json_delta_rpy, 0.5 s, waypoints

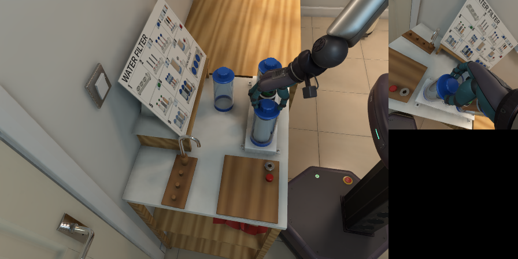R 430 -3 217, -1 -1 -100, 100 -9 -1, 54, tips 15 12 124, 24 81 125, 7 81 125, -10 41 66, -21 39 60. Base. Camera 484 546 868, 19 -54 -82, -98 -20 -9

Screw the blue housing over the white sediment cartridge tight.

{"arm": {"position": {"x": 0.9, "y": 0.6, "z": 1.4}, "rotation": {"roll": 0.5, "pitch": -0.5, "yaw": 64.0}, "grip": 0.57, "thumb": {"thumb_x": 0.1, "thumb_y": -0.6, "thumb_z": 0.0}, "index": {"index_x": 0.0, "index_y": -0.1, "index_z": 0.0}, "middle": {"middle_x": 0.2, "middle_y": 0.4, "middle_z": 0.0}, "ring": {"ring_x": 0.0, "ring_y": 0.0, "ring_z": -0.5}, "little": {"little_x": 0.7, "little_y": 0.0, "little_z": -0.6}}, "base": {"forward": -0.3, "left": -0.5, "turn_left": 0.0}}
